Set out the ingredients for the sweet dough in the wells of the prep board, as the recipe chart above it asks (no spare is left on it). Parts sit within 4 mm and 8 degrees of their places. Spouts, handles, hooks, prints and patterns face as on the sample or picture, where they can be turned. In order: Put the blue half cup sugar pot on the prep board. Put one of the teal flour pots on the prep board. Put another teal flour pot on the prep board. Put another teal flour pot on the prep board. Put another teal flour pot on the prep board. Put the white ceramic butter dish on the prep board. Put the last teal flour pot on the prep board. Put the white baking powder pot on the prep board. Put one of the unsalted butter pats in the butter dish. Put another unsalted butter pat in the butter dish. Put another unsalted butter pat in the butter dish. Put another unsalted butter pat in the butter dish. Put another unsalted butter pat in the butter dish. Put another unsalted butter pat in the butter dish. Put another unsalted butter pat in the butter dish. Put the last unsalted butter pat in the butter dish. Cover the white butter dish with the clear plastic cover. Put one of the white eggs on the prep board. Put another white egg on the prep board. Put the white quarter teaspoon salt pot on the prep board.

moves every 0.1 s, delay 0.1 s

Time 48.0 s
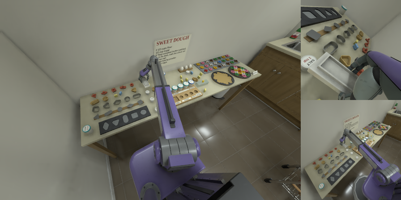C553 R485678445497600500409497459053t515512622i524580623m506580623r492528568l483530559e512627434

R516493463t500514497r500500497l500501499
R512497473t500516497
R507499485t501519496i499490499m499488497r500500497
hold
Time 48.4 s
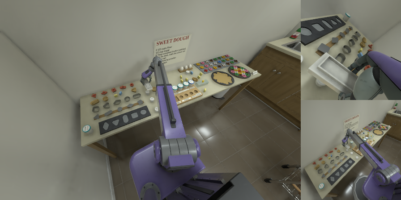C553 R491673431497600500409497459053t515512622i524580623m507580623r492528565l483531557e517623420

hold
R500498500l501500500
Rt500517497i500491500m500489498
hold
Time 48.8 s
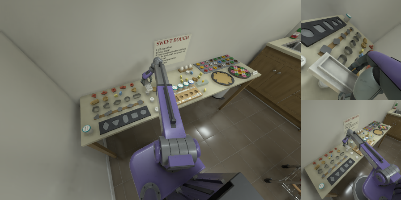C553 R491674429497600499409497459053t515512623i523580623m506579623r492528564l483531557e518623419

Rt500515497i500492499m500490498r499501499 B500501500
Rt500517497i499491499m500489498 B498507500
Rt500520496i499489499m500487497 B494519500
Rt500519496i499490499m500488497 B489534500
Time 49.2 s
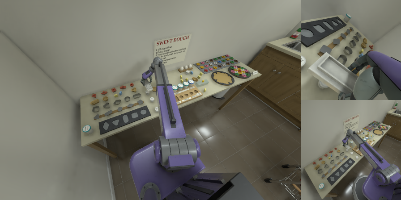C553 R491674429497600499409497459053t515512623i524580623m506580623r492529564l483531556e517623419

R498497497500500499500t500517497i499491500m499489498 B485545500
Rt500515497i499492500m499490498 B483552500
Rt500514497 B483555500
Rt501516497 B483554500
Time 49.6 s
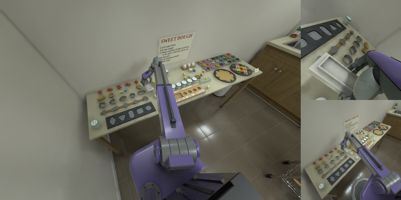C553 R492674425498600499409498458053t515512622i524580623m506580623r492529564l483531556e519624415

Rt501520496i499490499m500488497 B485550500
Rt501521496i499489499m500487497 B488540500
B491528500
Rt501519496i500490499m500488497 B495514500
